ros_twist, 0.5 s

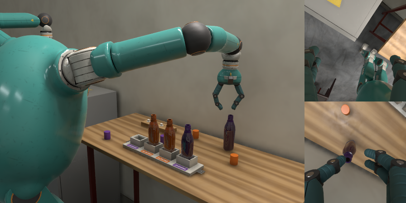R 566 -431 197, 0 1 -100, -58 81 1, 34, tips 0 -26 145, 12 25 147, -12 25 147. L 258 429 297, -1 0 -100, 49 -87 0, 126, tips 0 75 145, 12 -74 147, -12 -74 147. Base. Camera -402 -961 501, 69 67 -26, 70 -72 0

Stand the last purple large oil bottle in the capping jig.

right_twist: {linear: {x: 0.053, y: -0.009, z: -0.017}, angular: {x: 0.00, y: 0.00, z: 0.12}}
right_gripper: {position: 0.034}
right_thumb: {thumb_x: 0.000, thumb_y: 0.000, thumb_z: 0.000}
right_index: {index_x: 0.000, index_y: 0.000, index_z: 0.000}
right_middle: {middle_x: 0.000, middle_y: 0.000, middle_z: 0.000}
left_twist: {linear: {x: 0.000, y: 0.000, z: 0.000}, angular: {x: 0.00, y: 0.00, z: 0.00}}
left_gripper: {position: 0.126}
left_thumb: {thumb_x: 0.000, thumb_y: 0.000, thumb_z: 0.000}
left_index: {index_x: 0.000, index_y: 0.000, index_z: 0.000}
left_middle: {middle_x: 0.000, middle_y: 0.000, middle_z: 0.000}
cmd_vel: {linear: {x: 0.000, y: 0.000}, angular: {z: 0.000}}
